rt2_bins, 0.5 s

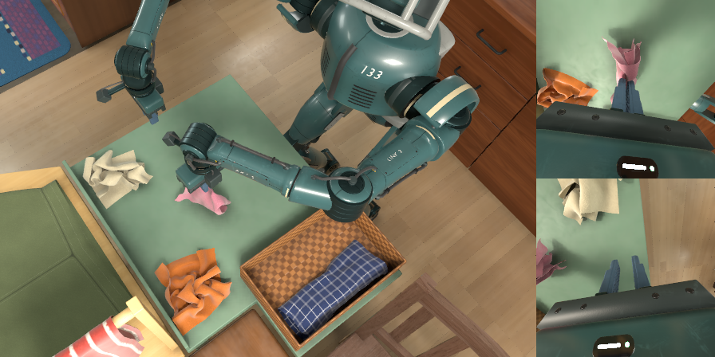R 519 -248 111, -1 0 -100, 0 -100 0, 22. L 516 -9 114, -1 0 -100, -100 -8 1, 3. Base. Camera 734 437 1212, -28 -31 -91, -79 61 4

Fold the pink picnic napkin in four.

0 128 128 128 128 128 128 203 98 129 111 127 107 116 243 128 128 128
